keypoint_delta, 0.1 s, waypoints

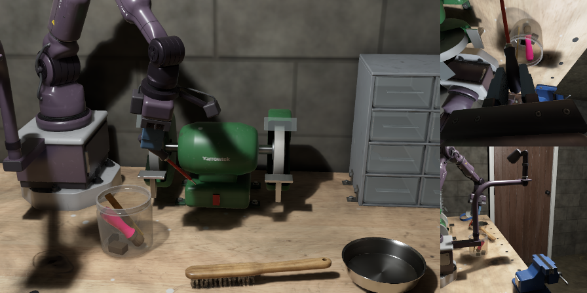R -132 378 972, -21 96 19, 6 21 -98, 20. Camera 617, 0 38 93, 100 1 0

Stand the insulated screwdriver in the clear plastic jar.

R458486504472497474466487513
